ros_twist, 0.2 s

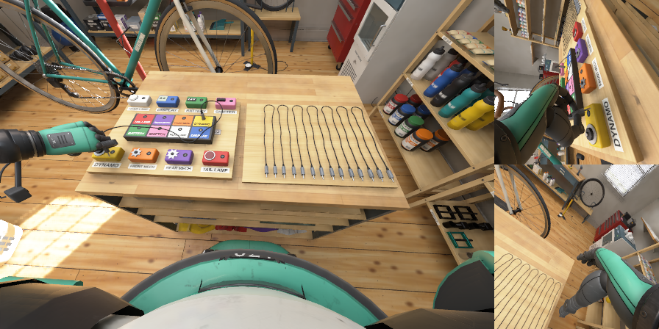R 573 -300 430, 0 0 -100, 100 0 0, 96, tips 15 -12 123, 21 106 124, 4 106 125, -13 107 122, -28 104 102. L 404 446 71, 56 13 -82, -33 94 -7, 1, tips 18 -35 106, 18 -56 108, 6 -46 63, -10 -43 56, -22 -42 51. Base. Head 3 53. Camera 121 4 471, 51 3 -86, 5 -100 -1

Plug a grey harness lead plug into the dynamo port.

right_twist: {linear: {x: 0.000, y: 0.000, z: 0.000}, angular: {x: 0.00, y: 0.00, z: 0.00}}
right_gripper: {position: 0.096}
right_thumb: {thumb_x: 0.000, thumb_y: 0.000, thumb_z: 0.000}
right_index: {index_x: 0.000, index_y: 0.000, index_z: 0.000}
right_middle: {middle_x: 0.000, middle_y: 0.000, middle_z: 0.000}
right_ring: {ring_x: 0.000, ring_y: 0.000, ring_z: 0.000}
right_little: {little_x: 0.000, little_y: 0.000, little_z: 0.000}
left_twist: {linear: {x: 0.024, y: 0.022, z: 0.031}, angular: {x: 0.00, y: 0.00, z: 0.00}}
left_gripper: {position: 0.000}
left_thumb: {thumb_x: 0.000, thumb_y: 0.000, thumb_z: 0.000}
left_index: {index_x: 0.000, index_y: 0.000, index_z: -0.005}
left_middle: {middle_x: 0.000, middle_y: 0.000, middle_z: 0.000}
left_ring: {ring_x: 0.000, ring_y: 0.000, ring_z: 0.000}
left_little: {little_x: 0.000, little_y: 0.000, little_z: 0.000}
cmd_vel: {linear: {x: 0.000, y: 0.000}, angular: {z: 0.00}}
head: {pan: 0.00, tilt: 0.00}
